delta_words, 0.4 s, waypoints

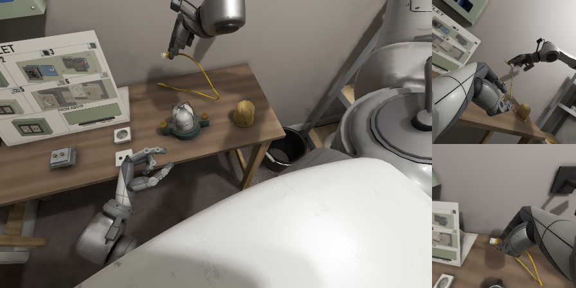R -128 354 511, -58 81 -7, -14 -2 99, 2, tips 16 37 134, 17 60 136, 7 49 68, -11 46 60. L -136 466 218, 83 17 53, 46 34 -82, 12, tips 15 -31 134, 17 -70 135, 7 -47 80, -11 -44 71. Base. Head -31 60. Camera 1399, 0 87 49, 100 0 0

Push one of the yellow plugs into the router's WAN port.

R left 30 up 90 near 10 cw 1 close 2t505537483i507466481m500500500r500500500 L down 1 near 1 tipaway 0 open 1t501500500i500500500m500500500r500500500 B500500500
